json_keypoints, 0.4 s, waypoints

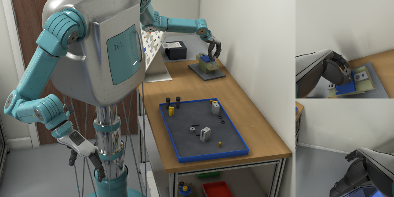R 286 -482 1093, 0 0 -100, 100 0 0, 96, tips 15 -12 123, 21 106 124, 4 106 125. L 213 740 961, 0 -1 -100, -32 -95 1, 27, tips 15 -26 124, 24 -67 125, 7 -68 124. Base. Camera 910 -1150 1888, -44 73 -52, 86 51 -1
{"right": {"points": [286.3, -482.2, 1213.4, 228.3, -482.2, 1093.4, 344.3, -482.2, 1093.4], "thumb": [15.0, -12.0, 123.1], "index": [21.2, 105.6, 124.3], "middle": [4.0, 106.3, 125.3]}, "left": {"points": [212.6, 741.0, 1080.7, 205.4, 717.9, 960.9, 220.4, 762.0, 960.6], "thumb": [14.8, -25.6, 124.5], "index": [24.5, -66.9, 125.4], "middle": [6.7, -67.5, 124.1]}, "base": [0.0, 0.0, 0.000]}

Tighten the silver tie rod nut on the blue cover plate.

{"right": {"points": [286.8, -482.1, 1213.3, 228.7, -482.1, 1093.3, 344.7, -482.1, 1093.3]}, "left": {"points": [213.7, 740.8, 1080.7, 226.6, 721.2, 960.6, 200.2, 760.5, 960.7], "thumb": [15.1, -26.1, 124.5], "index": [23.5, -68.4, 125.4], "middle": [6.7, -67.5, 125.2]}, "base": [0.0, 0.1, 0.000]}
